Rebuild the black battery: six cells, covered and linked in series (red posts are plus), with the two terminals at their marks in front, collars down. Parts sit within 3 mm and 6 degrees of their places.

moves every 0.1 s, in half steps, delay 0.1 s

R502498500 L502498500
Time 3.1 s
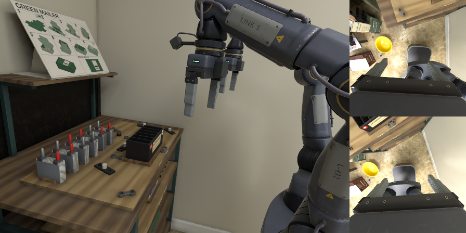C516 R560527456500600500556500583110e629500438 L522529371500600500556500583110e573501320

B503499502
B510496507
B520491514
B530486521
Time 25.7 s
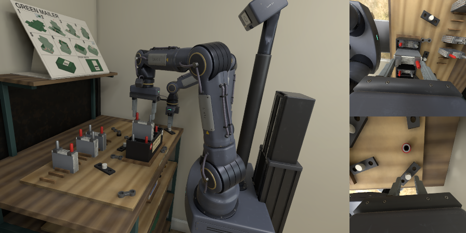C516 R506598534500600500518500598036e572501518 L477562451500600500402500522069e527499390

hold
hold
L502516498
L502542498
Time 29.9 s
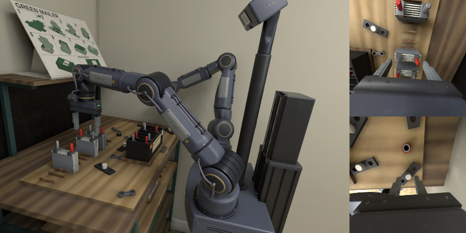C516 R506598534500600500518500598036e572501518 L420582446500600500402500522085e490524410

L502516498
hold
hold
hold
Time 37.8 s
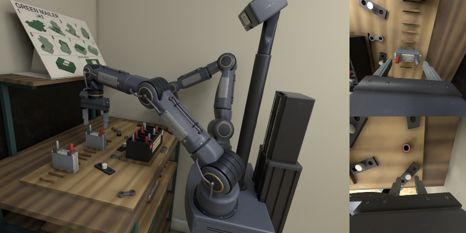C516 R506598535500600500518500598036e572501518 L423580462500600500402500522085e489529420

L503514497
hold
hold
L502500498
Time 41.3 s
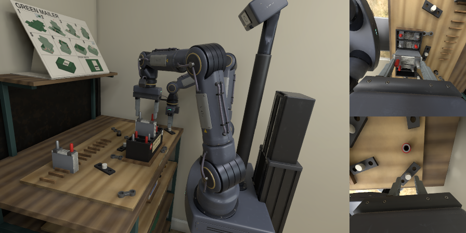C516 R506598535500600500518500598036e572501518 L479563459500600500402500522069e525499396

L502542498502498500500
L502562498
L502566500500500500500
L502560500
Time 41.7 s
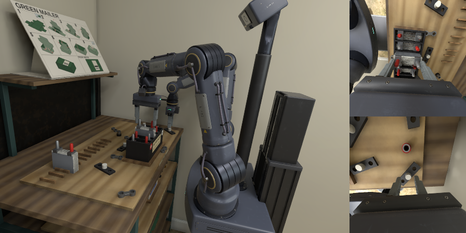C516 R506598534500600500518500598036e572501518 L479573459500600501402500521069e525500396

L502544498
L502526498
L502516498500500500510
L502506500500500500508
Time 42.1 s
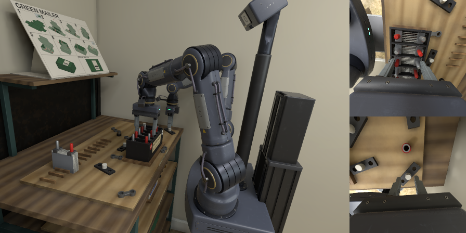C516 R506598535500600500518500598036e572501518 L479583459500600500402500521069e523500398

hold
hold
hold
hold
L503478497
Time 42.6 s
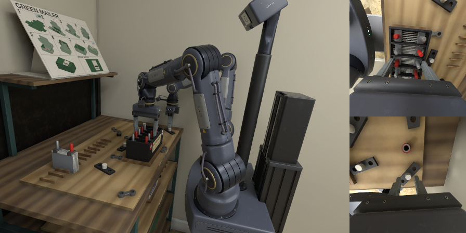C516 R506598535500600500518500598036e572501518 L479583459500600500402500521077e523500399

L499456494
L480454484
L456468469500500500508
L428480450
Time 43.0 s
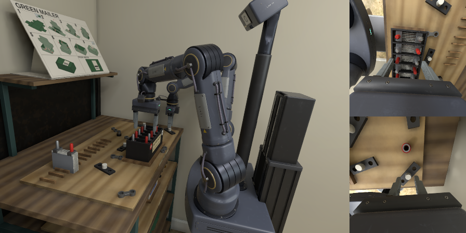C516 R506598535500600500518500598036e572501518 L477577458500600500402500521077e523500397

L406484434
L392490427
L390494426
L387496424
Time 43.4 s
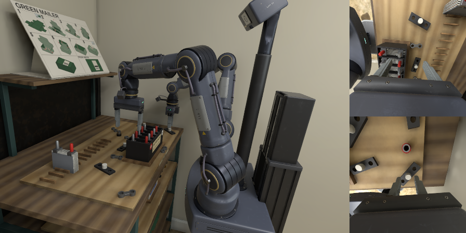C516 R506598535500600500518500598036e572501518 L462574448500600500402500521085e518502395

L390498426
L392500425500500502500
L390504426
L395506429
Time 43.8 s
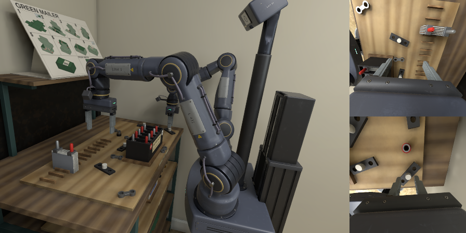C516 R506598535500600500518500598036e572501518 L436573431501600500402500521085e506508396

L402510433
L425514449
L449514464
L476508483
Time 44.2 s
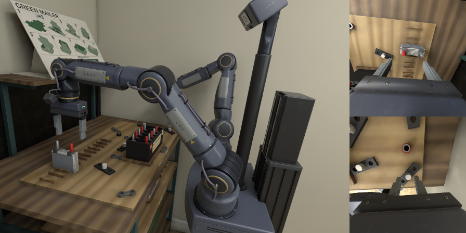C516 R506598534500600500518500598036e572501518 L417575418500600500402500521085e492519396

L492502493
hold
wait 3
L502498502
hold
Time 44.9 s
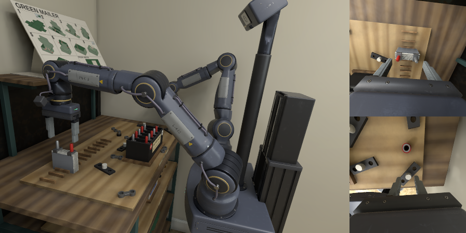C516 R506598534500600500518500598036e572501518 L412577415500600500402500521085e489522396

L502498502
hold
hold
hold
L503518497
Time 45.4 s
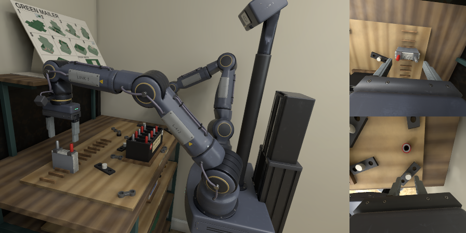C516 R506598534500600500518500598036e572501518 L413577415500600500402500521085e489522397

L505536497
L505540495
L503530497500500500474
L502516500
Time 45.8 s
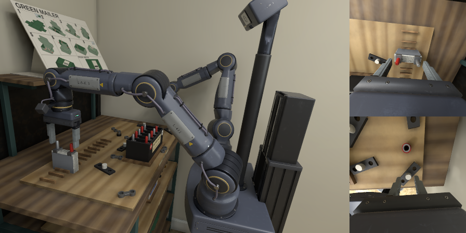C516 R506598534500600500518500598036e572501518 L413583415500600500402500521085e489521396

hold
hold
hold
hold
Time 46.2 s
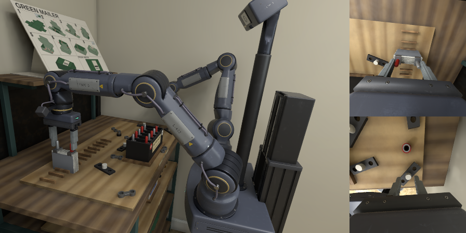C516 R506598534500600500518500598036e572501518 L413585415500600500402500521069e489521396

L504494499500502500500
L507476503500506500500
L515454511500516500500
L535430531500538502500
L559422555500562502500
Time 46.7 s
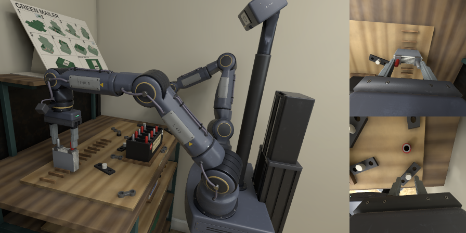C516 R506598534500600500518500598036e572501518 L413583415500600500403500524069e490521396

L576416567500580500500
L582418576500592500500
L582424576502596500500
L579434573502596500500
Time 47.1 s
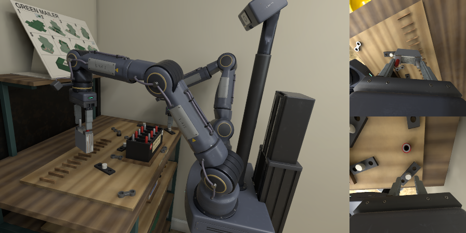C516 R506598534500600500518500598036e572501518 L427566429500600500430500571069e499513397

L579438571500600500500
L576442569500598500500
L577444571500598500500
L574450570502596500500
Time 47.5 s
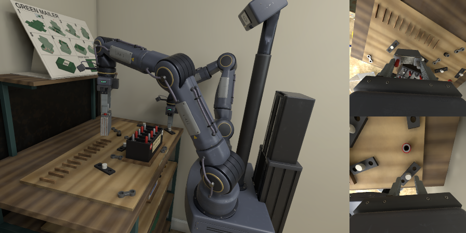C516 R506598534500600500518500598036e572501518 L443553444500600500493500600069e506508398

L579452573502598500500
L581458572500596500500
L584464576500598502500
L587474579500600502500
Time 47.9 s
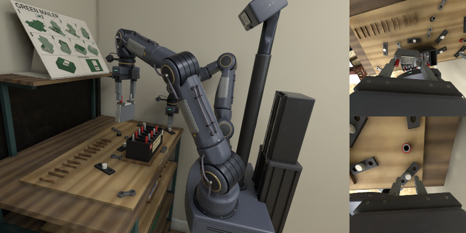C516 R506598534500600500518500598036e572501518 L457545457500600500550500586069e509507403

L590492583500598500500
L589512581500596498500
L578548569500590500500e496506519
L558574549502578500500
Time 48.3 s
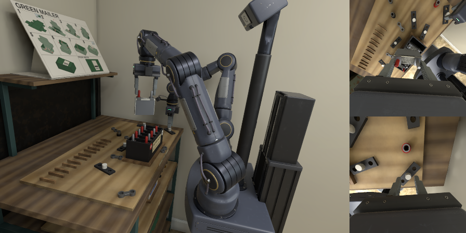C516 R506598535500600500518500598036e572501518 L477543476500600500597500525069e511507410

L532576524500558500500
L514560509500538500500
L504532499500516500500
hold
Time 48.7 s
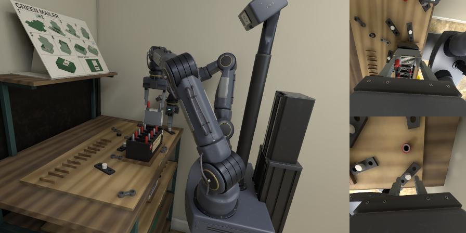C516 R506598535500600500518500598036e572501518 L485558484500600500598500481069e509508410

L501496496500500500500
hold
L502496498
L500500500
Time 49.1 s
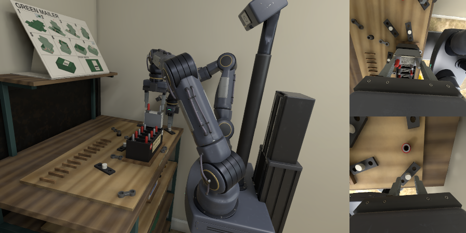C516 R506598535500600500518500598036e572501518 L485560484500600500598500478069e509508409

L498504500498500500500
L498510500
L502514498498500500500
L502510498
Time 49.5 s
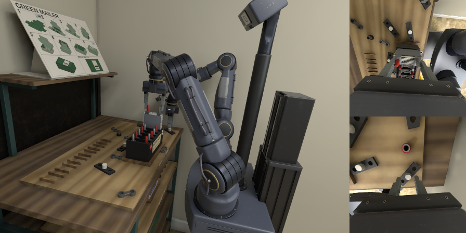C516 R506598535500600500518500598036e572501518 L484562485500600499598500478069e508509410

L502500498
hold
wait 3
L501496496
hold
